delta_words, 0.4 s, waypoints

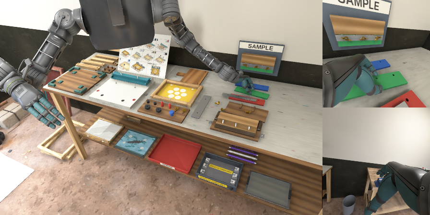R -372 440 560, 52 86 -3, 52 -34 -78, 96, tips 15 -12 123, 21 106 124, 4 106 125, -13 107 122. L 477 849 1183, 51 78 -35, -56 0 -83, 20, tips 16 -23 124, 16 -70 125, 7 -44 65, -10 -41 58. Base. Camera 869, -6 62 78, 100 9 0

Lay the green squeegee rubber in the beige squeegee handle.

R right 0 L up 9 ccw 1 close 15t500495499i500505499m500499497r500499498 B500501500
